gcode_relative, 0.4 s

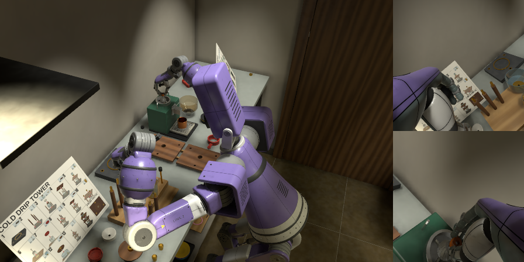R 657 -458 233, 0 0 -100, 97 25 0, 13, tips 15 31 124, 24 58 125, 6 60 125, -11 43 56. L 418 251 384, 0 0 -100, -99 15 0, 43, tips 15 -18 124, 24 -75 126, 6 -76 125, -10 -40 66. Base. Camera -170 977 1313, 30 -71 -64, -92 -40 1

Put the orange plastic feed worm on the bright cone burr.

T1 G91 G1 X0.0 Y0.2 Z-11.5 A0.0 B0.0 C0.0 S0.0
T1 M100 (thumb) -1.0 -10.2 3.3
T1 M100 (index) 1.3 5.2 1.1
T1 M100 (middle) 0.1 4.3 1.1
T2 G91 G1 X0.0 Y0.0 Z0.0 A0.0 B0.0 C0.0 S42.1
